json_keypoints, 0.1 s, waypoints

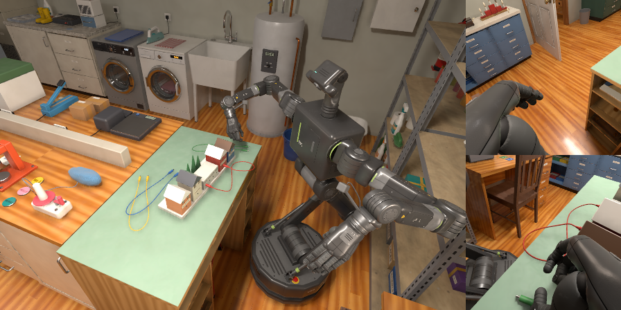R 234 -360 949, -42 22 -88, 47 88 0, 11, tips 17 28 106, 18 66 108, 7 43 74, -10 41 66, -22 39 60. L 327 470 1134, 21 -35 -91, -86 -50 0, 96, tips 15 12 123, 21 -106 124, 4 -106 125, -13 -107 122, -28 -104 102. Base. Camera 736 817 1865, -28 -73 -63, -94 34 2
{"right": {"points": [283.4, -386.3, 1054.9, 226.1, -373.5, 949.1, 240.9, -345.8, 949.1], "thumb": [17.0, 28.0, 106.2], "index": [17.7, 65.7, 107.7], "middle": [6.6, 43.2, 73.8], "ring": [-9.6, 40.5, 66.3], "little": [-21.6, 39.1, 59.9]}, "left": {"points": [301.5, 512.5, 1243.0, 276.5, 441.1, 1133.3, 376.6, 499.6, 1133.7], "thumb": [15.1, 12.0, 123.1], "index": [21.1, -105.7, 124.2], "middle": [4.0, -106.2, 125.3], "ring": [-12.5, -106.9, 121.5], "little": [-28.1, -104.4, 102.2]}, "base": [0.0, 0.0, 0.000]}

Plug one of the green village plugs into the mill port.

{"right": {"points": [280.1, -391.3, 1031.0, 223.5, -379.0, 924.7, 237.8, -351.4, 924.9], "thumb": [17.0, 27.8, 106.3], "index": [16.9, 65.4, 107.6], "middle": [6.6, 43.2, 73.9], "ring": [-9.6, 40.6, 66.5], "little": [-21.0, 38.7, 59.7]}, "left": {"points": [301.4, 512.6, 1242.8, 276.2, 441.1, 1133.1, 376.4, 499.6, 1133.4]}, "base": [-0.2, -0.3, 0.000]}
